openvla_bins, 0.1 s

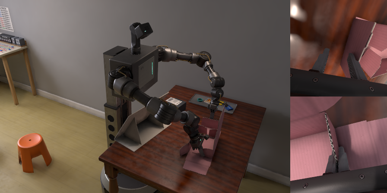R 372 371 1705, 42 87 27, -41 45 -79, 3. L 494 177 1984, -19 98 9, -36 2 -93, 44. Base. Camera 1184, 1 -87 -50

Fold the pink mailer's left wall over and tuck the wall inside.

128 128 128 128 128 128 9 125 133 124 115 125 133 104 128 128 128
